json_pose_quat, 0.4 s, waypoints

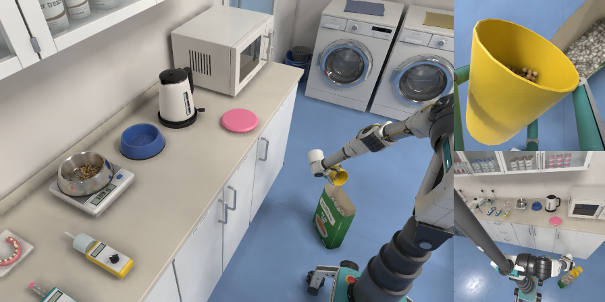R 266 -621 423, -44 -41 -80, 50 63 -60, 47, tips 0 -69 201, 11 6 200, 1 8 197. Base. Camera 367 770 1798, 28 -68 -68, -92 -39 1
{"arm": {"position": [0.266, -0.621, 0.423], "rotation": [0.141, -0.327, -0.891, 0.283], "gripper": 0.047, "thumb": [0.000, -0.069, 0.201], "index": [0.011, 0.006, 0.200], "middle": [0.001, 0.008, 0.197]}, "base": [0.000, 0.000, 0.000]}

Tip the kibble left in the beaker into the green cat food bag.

{"arm": {"position": [0.266, -0.621, 0.424], "rotation": [0.140, -0.327, -0.891, 0.283], "gripper": 0.032, "thumb": [0.000, -0.052, 0.203], "index": [0.009, -0.002, 0.198], "middle": [0.007, -0.009, 0.193]}}
